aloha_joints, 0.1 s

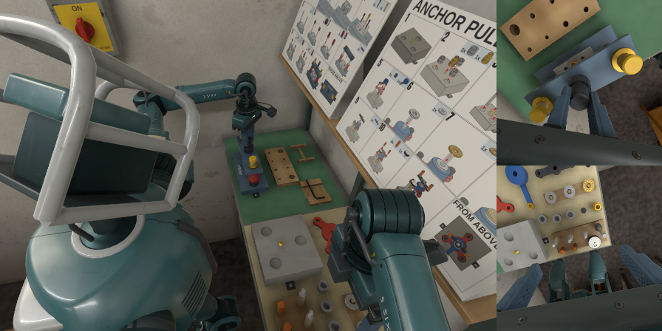R joints 115 33 -89 107 -65 97 -104, 383 -97 1123, 0 0 -100, 0 -100 0, 110. L joints 113 102 -105 111 -92 99 -32, 306 505 984, 0 0 -100, -67 -74 0, 24. Torso joints 393. Base. Camera 202 -268 1605, 9 72 -69, 99 -16 -3
[1.972, 1.775, -1.828, 1.943, -1.599, 1.728, -0.559, 0.22, 2.016, 0.575, -1.559, 1.876, -1.136, 1.696, -1.810, 1.00, 0.393, 0.000, 0.000, 0.000]

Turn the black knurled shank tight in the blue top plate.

[1.935, 1.769, -1.795, 1.941, -1.585, 1.726, -1.072, 0.00, 2.015, 0.577, -1.559, 1.877, -1.137, 1.695, -1.810, 1.00, 0.393, 0.000, 0.000, 0.000]
